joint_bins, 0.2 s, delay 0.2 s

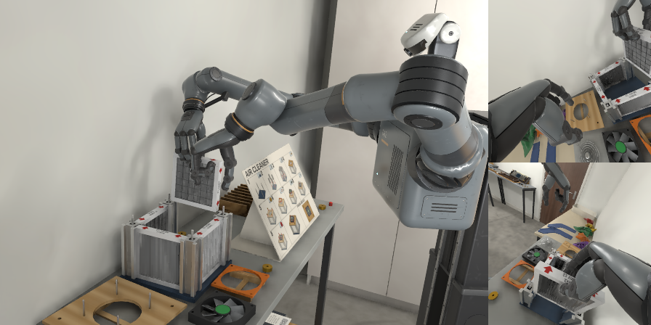R joints 67 59 -44 82 113 -82 -26, 614 -169 323, -24 10 -97, 39 92 0, 16, tips 16 27 124, 25 59 125, 6 60 124, -14 60 121. L joints 122 78 -113 128 77 -51 69, 560 119 354, 0 -1 -100, -98 20 0, 31, tips 17 -13 124, 26 -79 125, 6 -43 74, -13 -40 67. Torso joints 746. Base. Camera 502 1084 697, -1 -96 -29, -100 0 6

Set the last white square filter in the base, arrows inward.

124 138 127 145 120 141 148 2 128 128 128 128 128 128 128 128 128 128 128 128 128 128 128 128 128 128 128 83 128 128 128 128 128 128 128 128 128 128 128 128 128 128 128 128
